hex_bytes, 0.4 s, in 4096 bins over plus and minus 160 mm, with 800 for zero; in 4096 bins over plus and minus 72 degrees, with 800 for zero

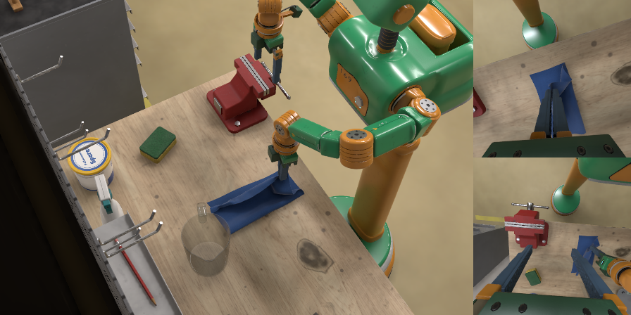R 73 1330 1132, 0 100 0, 49 0 -87, 80. L 116 1529 927, -1 100 -1, 31 0 -95, 2. Camera 1602, 0 84 54, 100 0 0

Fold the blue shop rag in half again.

8037EE8028008008000008A06719ED8018096FEFAB
